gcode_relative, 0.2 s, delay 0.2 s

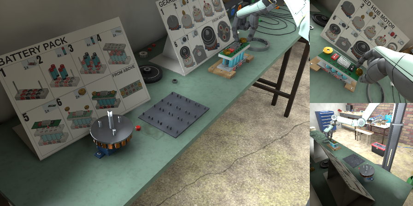R 678 206 100, 1 0 -100, 52 85 0, 7, tips 3 39 149, 37 76 150, 8 54 84, -14 50 75. Base. Camera -537 393 642, 79 12 -60, 14 -99 -1

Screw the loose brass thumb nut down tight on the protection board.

G91 G1 X0.0 Y0.0 Z0.0 A0.0 B0.0 C0.0 S0.5
M100 (thumb) 4.6 0.9 0.3
M100 (index) -2.2 -2.7 -0.3
